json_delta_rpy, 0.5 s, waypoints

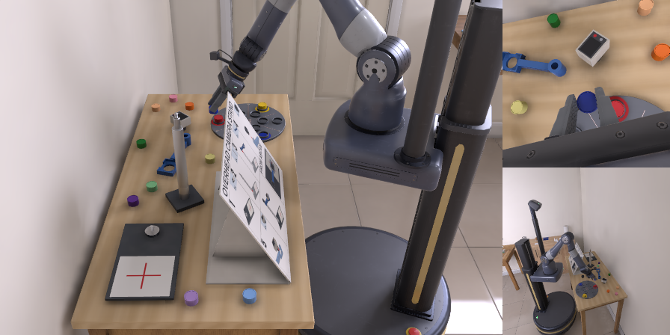R 564 -22 94, 49 32 -81, 53 -85 -1, 28. Base. Camera -48 1255 898, 28 -75 -60, -94 -35 0

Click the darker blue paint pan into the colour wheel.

{"arm": {"position": {"x": -160.1, "y": -22.3, "z": -13.2}, "rotation": {"roll": -0.2, "pitch": 0.6, "yaw": -9.4}, "grip": 0.00}, "base": {"forward": -0.1, "left": 0.0, "turn_left": 0.0}}
